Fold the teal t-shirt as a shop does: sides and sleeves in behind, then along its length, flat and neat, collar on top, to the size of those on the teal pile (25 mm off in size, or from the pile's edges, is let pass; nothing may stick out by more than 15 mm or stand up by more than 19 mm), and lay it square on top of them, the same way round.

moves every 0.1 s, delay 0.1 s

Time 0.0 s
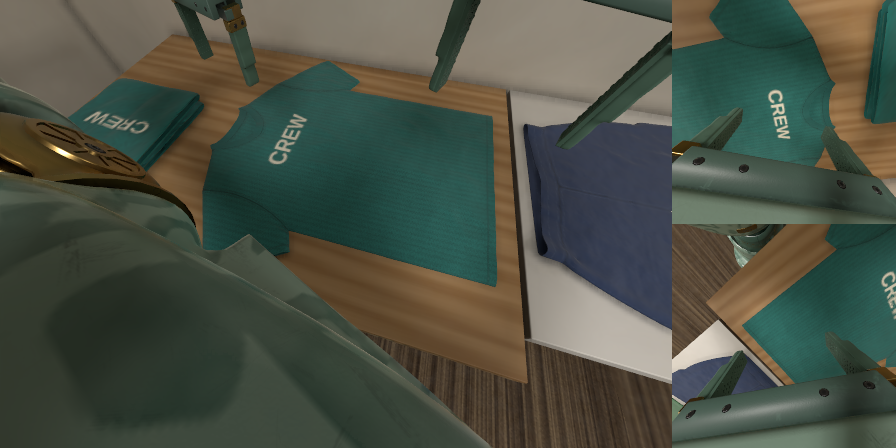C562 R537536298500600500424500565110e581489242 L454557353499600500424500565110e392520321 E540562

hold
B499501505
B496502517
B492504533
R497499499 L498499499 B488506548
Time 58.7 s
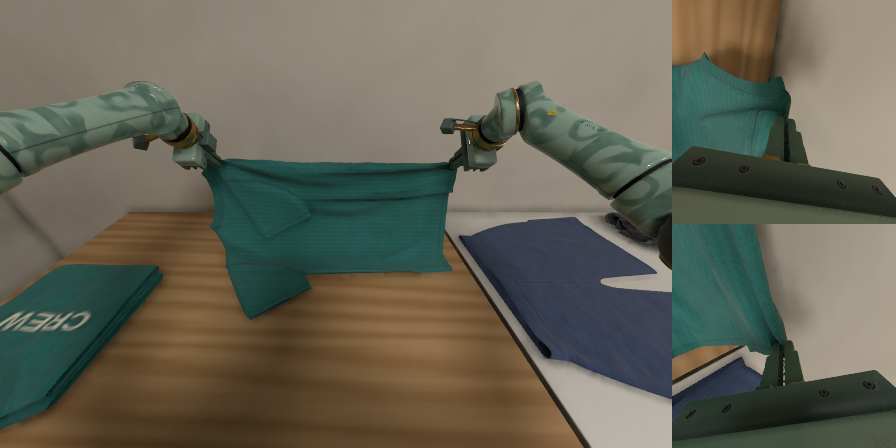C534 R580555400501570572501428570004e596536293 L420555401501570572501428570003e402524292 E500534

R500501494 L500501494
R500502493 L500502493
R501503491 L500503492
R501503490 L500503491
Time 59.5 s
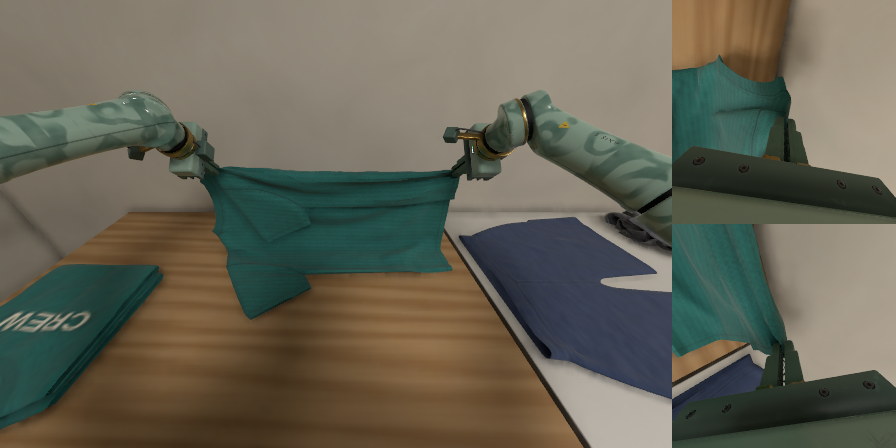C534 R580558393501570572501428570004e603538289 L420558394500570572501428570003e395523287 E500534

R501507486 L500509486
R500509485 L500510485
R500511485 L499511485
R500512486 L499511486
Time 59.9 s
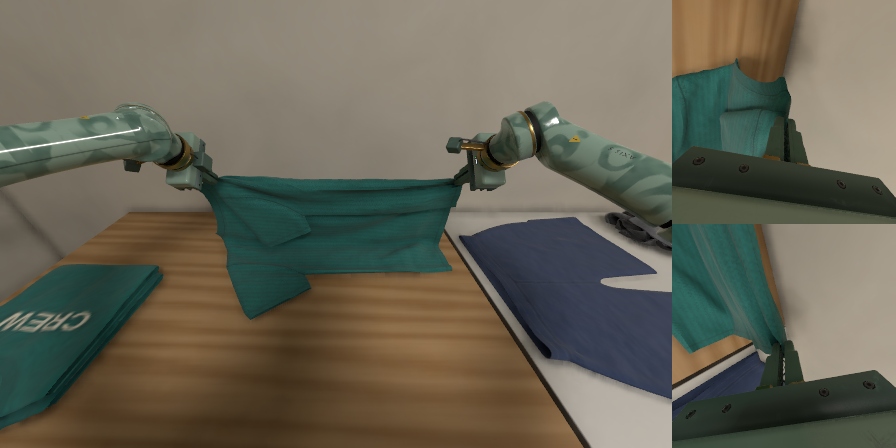C534 R580562387501570572501428570004e608540285 L420563389500570572501428570003e390523284 E500534

R500512486 L500511486
R500512486 L500511486e492497492
R500511486 L500511486
R501511486 L500512486
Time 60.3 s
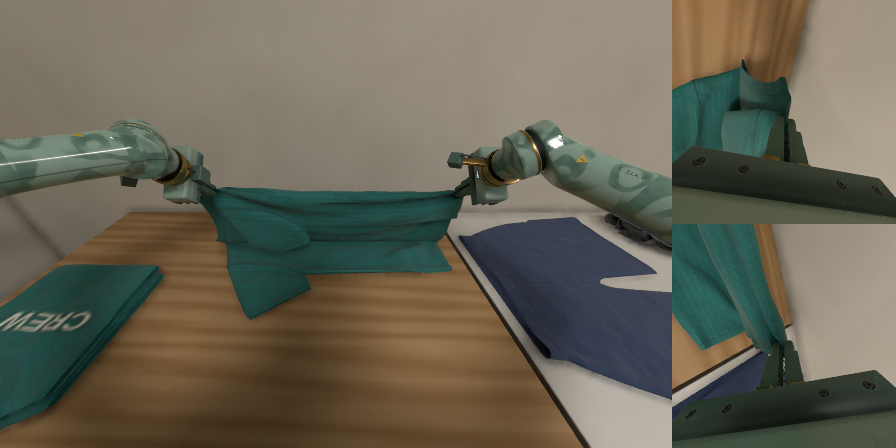C535 R580568382501570572501428570004e613543281 L420568383500570572501428570003e386524280 E500534

R501512486 L500513486
R500512487e506503495 L499512487e494499493
R500512486e508507492 L499511486e495496493
R500511486 L500511486499500500500
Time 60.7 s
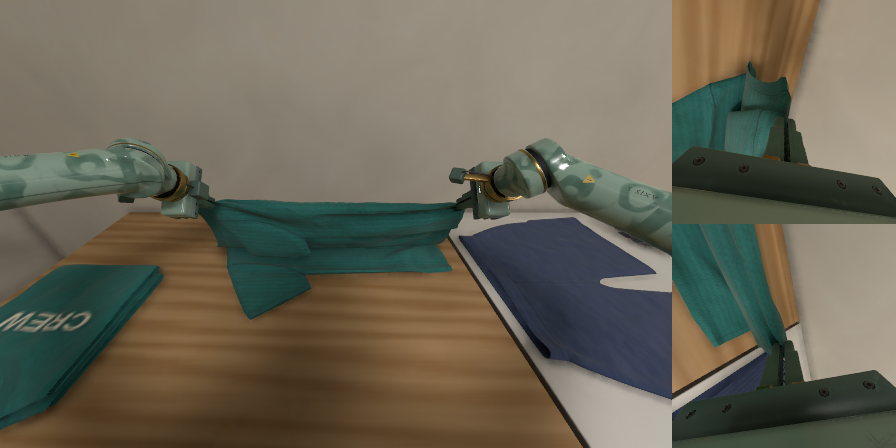C534 R580573376501570572501428570004e617545277 L420574378501570572501428569003e383524277 E500534

R501511486 L500512486
R500512486 L500512486
R500512486 L499512486
R500512487499500500500 L500512487
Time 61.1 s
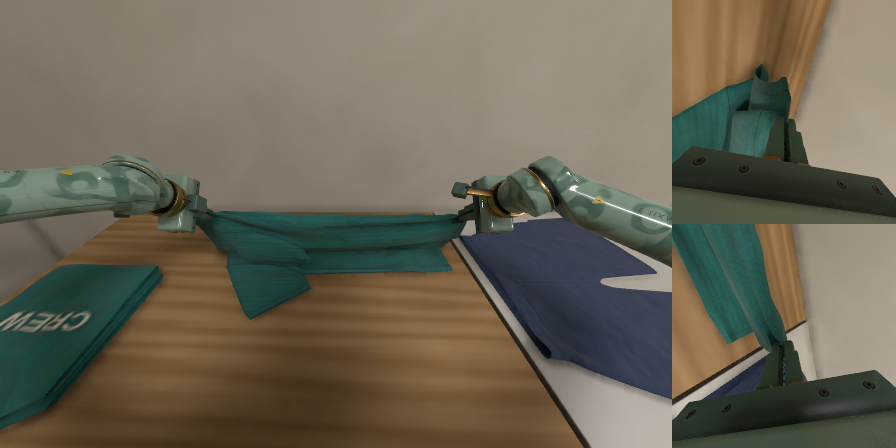C534 R579578370501570572501428570004e620548273 L420579372501570571501429570003e380524274 E500534

R501512487 L500512487
R500512487 L500512487
R500512486 L500512486499500500500
R500512486 L499513486e497499494
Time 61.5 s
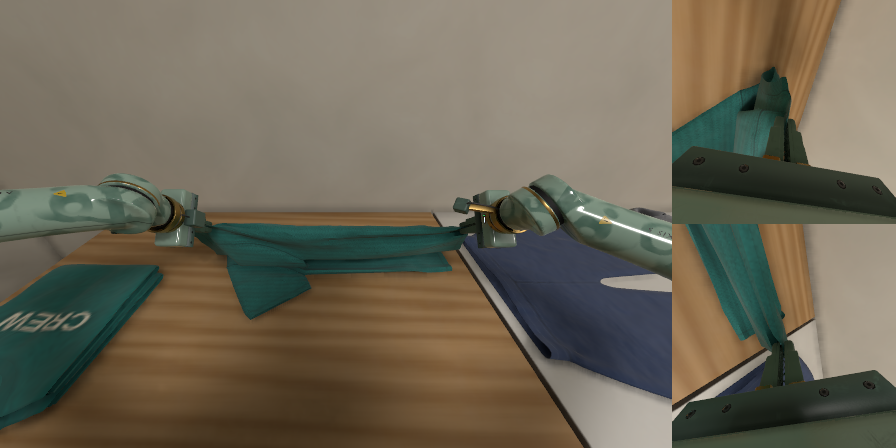C534 R579584365501570571501429570004e623550269 L420584366501570571501429570003e377526271 E500534

R501512487 L499512487e497498495
R500513487 L500512487
R500512486499500500500 L500512487
R500512486 L499512486
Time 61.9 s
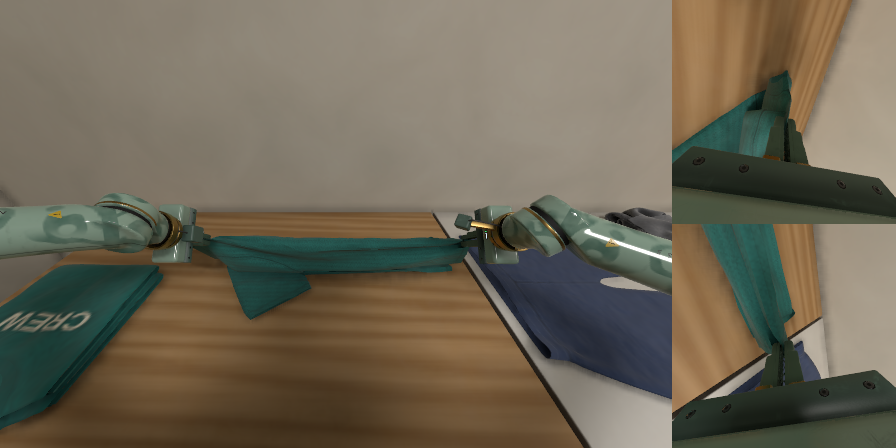C534 R579590359501571571501429571004e625552266 L420590361501571571501429571003e376527269 E500534

R500512487 L500511486499500500500
R500512486 L500512486
R500512486 L500512487e497500497
R500512486499500500500 L500512486e498500497
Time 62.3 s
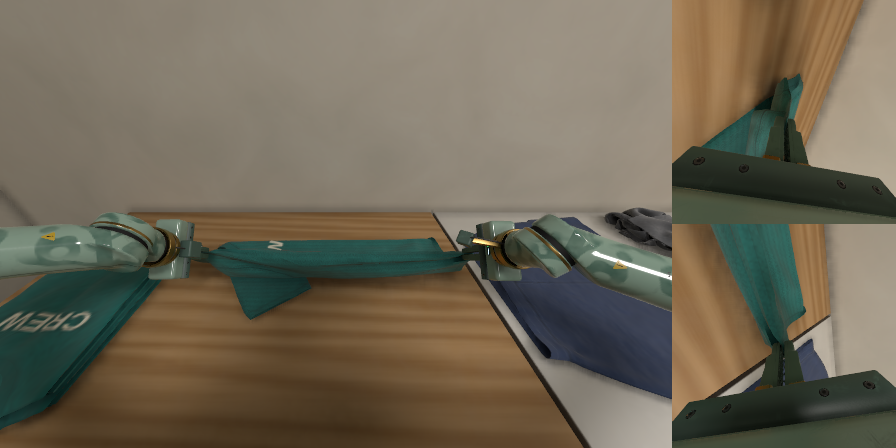C534 R579595353501571570501430571004e627553262 L419595355501571570501430571003e373529267 E500534

R501512486 L500512486499500500500
R501512486499500500500 L499512486
R500512486 L499512486
R500511487 L500512487499500500500
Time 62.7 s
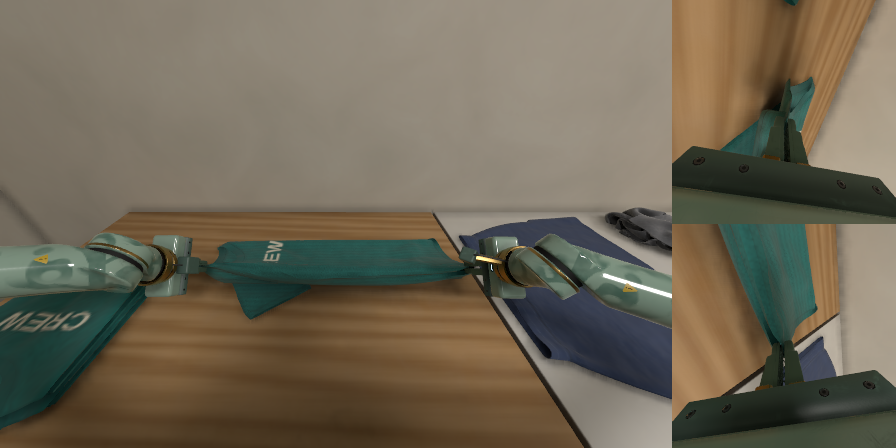C534 R579600348501572569501431572004e629554258 L419600349501572570501430572003e372530265 E500534

R500511487499500500500 L500511487e499499498
R500510488 L500510488e499498498
R500509489 L500509489
R500509490 L499509490
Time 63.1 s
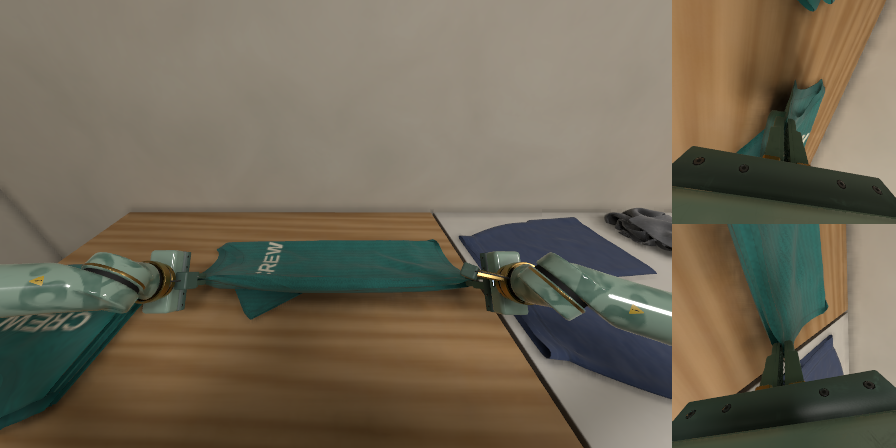C534 R579605342501573569501431573004e630555256 L419605344501572569501431572003e371531264 E500534

R500507491 L500507491499500500500
R501506492499500500500 L500506492
R501505493e501496498 L500505493
R500505494e501492500 L500505494
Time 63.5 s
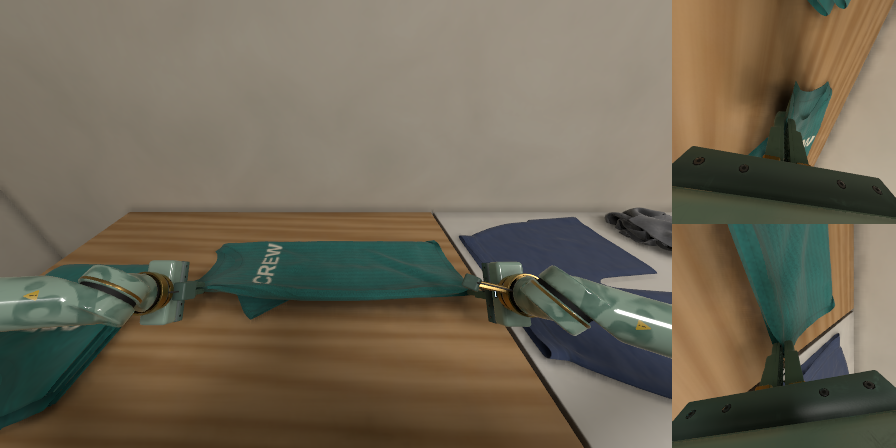C534 R579608339500573568501432573004e631556253 L419608341501573568501432573003e370533263 E500534

R498503496e500485504 L500503495e500497502
R500502496e499480506 L500502496e502494502
Re500483504
L500501499
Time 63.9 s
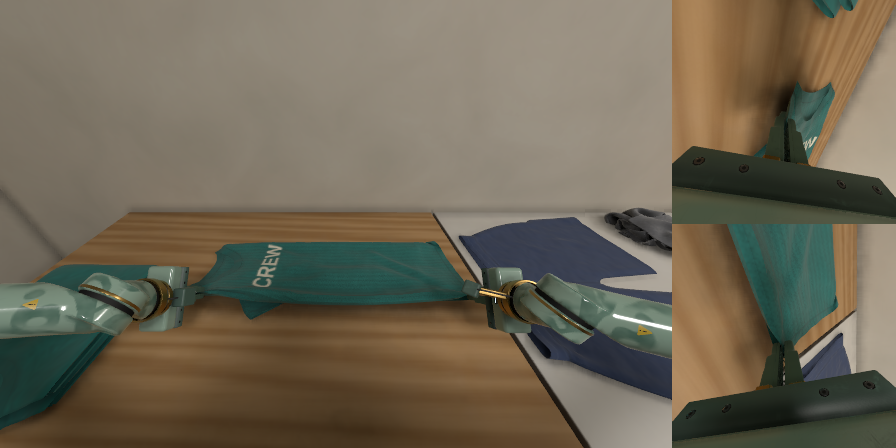C534 R579610337500573568501432573004e631550254 L419610339501573568501432573003e370532263 E500534

R500500499499500499500
hold
hold
hold
hold
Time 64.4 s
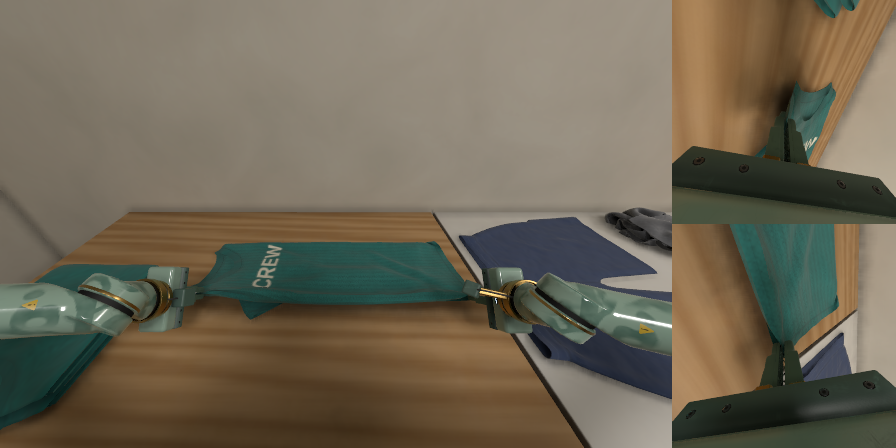C534 R579610337501573568501432573004e631548255 L419610339501573568501432573003e370532263 E500534

hold
L500500500
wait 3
R501500498 L499500498499499500500
R501501496499500500500 L499501496
R501502494498500500500 L499501493498500500500
R501503492498500500500 L499502491497500500500
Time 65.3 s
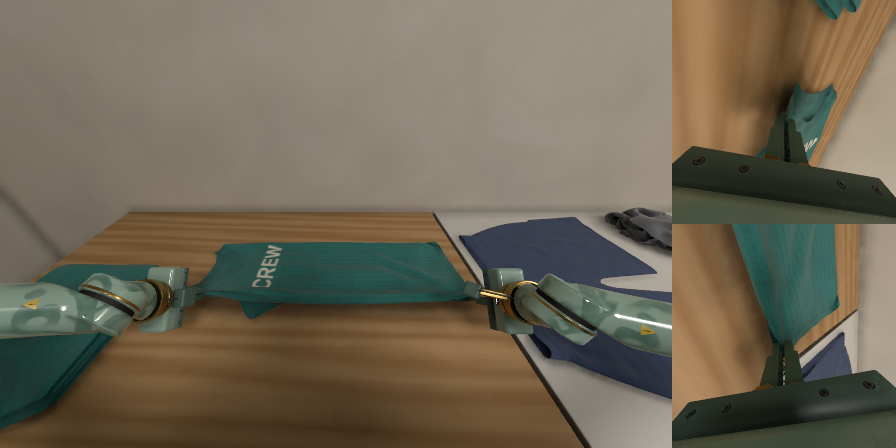C534 R579610336501574567501433574004e631548255 L419610338501574568500432574003e370532263 E500534

R501503491497500500500 L499503490497500500500
R501504490497500500500 L499504490497500500500
R501504490497500500500 L498503490496500500500
R501504490496500500500 L498503490496500501500
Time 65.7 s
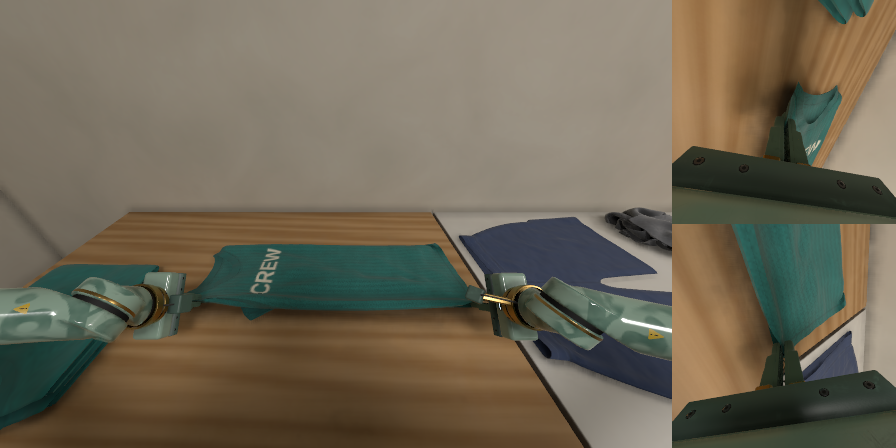C534 R580612333500576565501435576004e632548253 L419612335501576564500436576003e369532261 E500534

R501504491496500500500 L499504491496500501500
R501503492496500500500 L500504492496499500500
R501503492496500500500 L500503492496499500500
R500503492497500500500 L499503492496500500500
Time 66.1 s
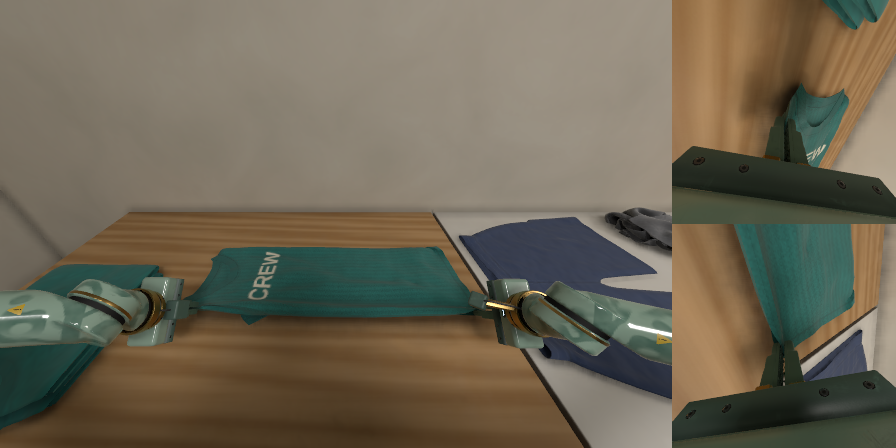C534 R580614329500580560501440580004e632548252 L418614331500580560500440580003e369531261 E500534

R500504493497500500500 L499504492496500500500
R501504493496500500500 L500503493496500500500
R501503494496501500500 L500503494497500500500
R500502494497501500500 L500503494497500500500
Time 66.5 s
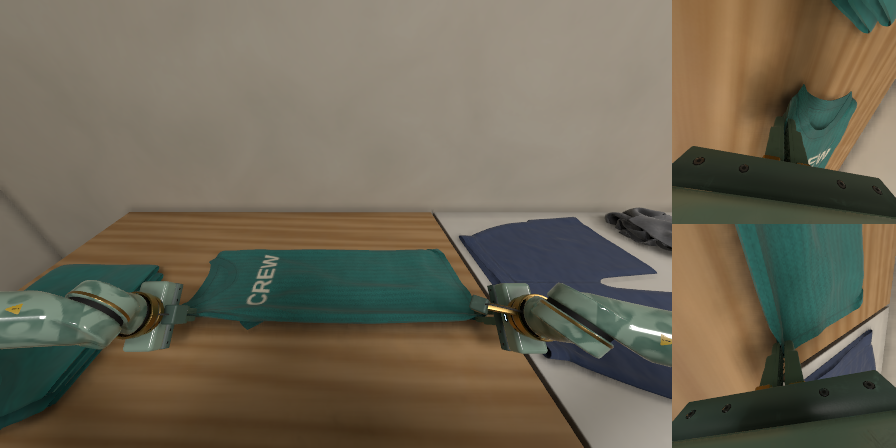C534 R580615326500583556501444583004e632548251 L418615328500583555500445583003e369530260 E500534

R500502496498500499500 L500502495
R500501497498500499500 L500501497498500500500
hold
hold
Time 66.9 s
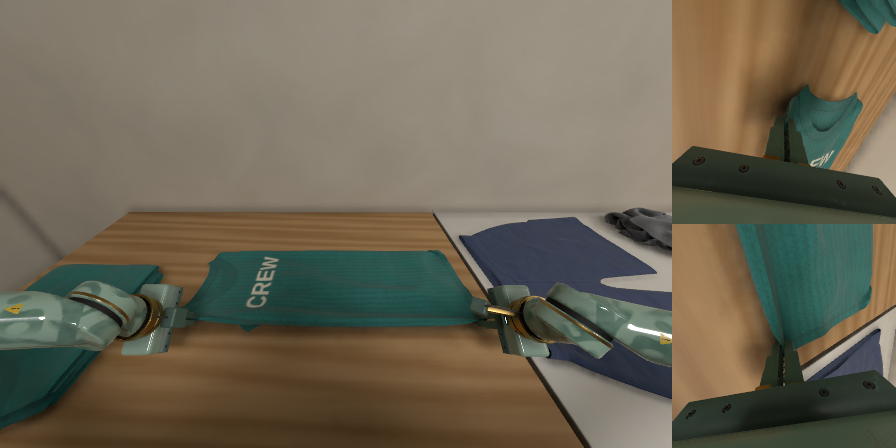C534 R580616325501585553501447585004e632548252 L418616326501585553500447585003e370530261 E500534

hold
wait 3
R500498501 L500498501
R500497503 L500496503
R501495505501500500500 L500494505501500501500
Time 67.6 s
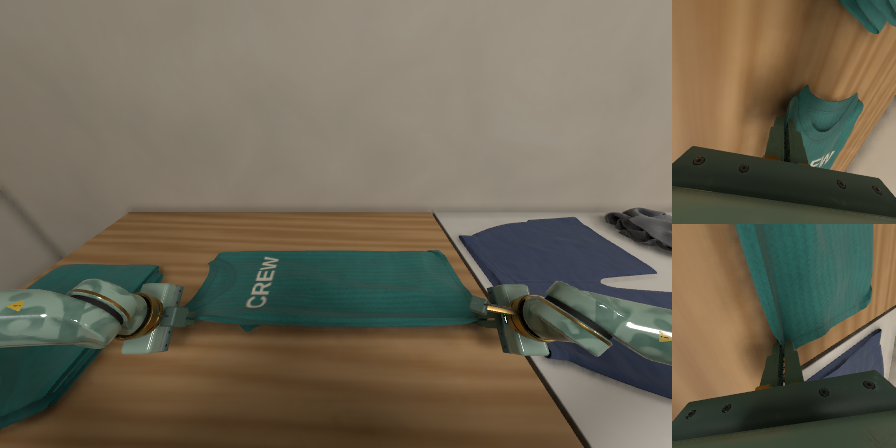C534 R580616325501585553501447585004e632548252 L418616326501585552500448585003e370530261 E500534

R501492506 L500493506
R500490507501500500500 L500491507501500500500
R499489509501500500500 L500489509501500500500
R500488511502500500500 L499487511502500500500
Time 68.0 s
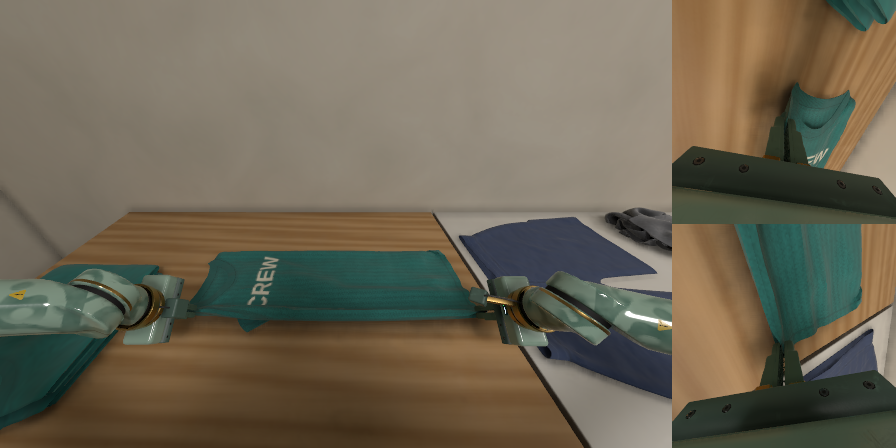C534 R580613328501584554501446584004e632547253 L419613329500585553501447585003e371528262 E500534

R501486512 L500486512
R500485512501500500500 L500486512501500500500
R500485513502500500500 L500485513502500500500
R500485513 L500485512e502496501
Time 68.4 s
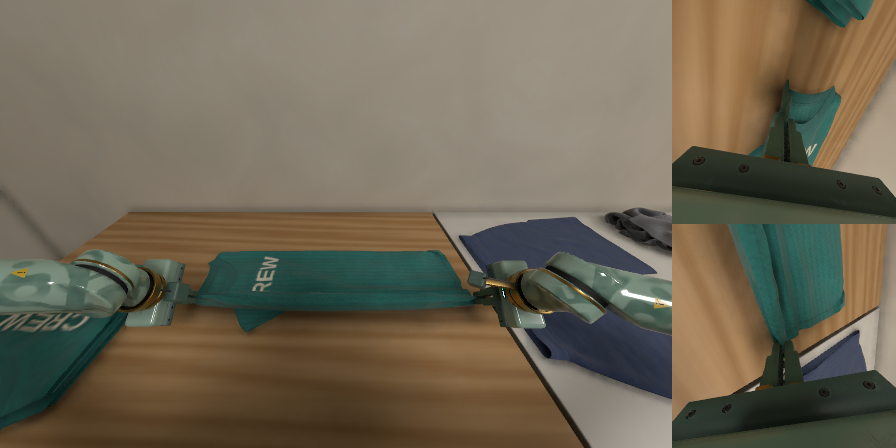C534 R580607333500583555501445583004e631546255 L418607335500583555501445583003e372524262 E500534

R500485512502500500500 L500485512502500500500
R500485512 L499485513
R500485514501500500500 L500485514501500501500
R500485514501500500500 L500485514501500501500
